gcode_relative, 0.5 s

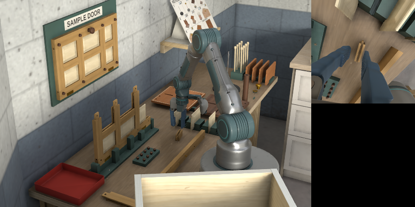R 428 -334 76, -1 0 -100, -99 -17 1, 34. Base. Camera -509 1792 1310, 41 -80 -43, -89 -45 0

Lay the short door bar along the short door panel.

G91 G1 X-3.9 Y0.8 Z-22.6 A-0.2 B-0.6 C-0.5 S33.8
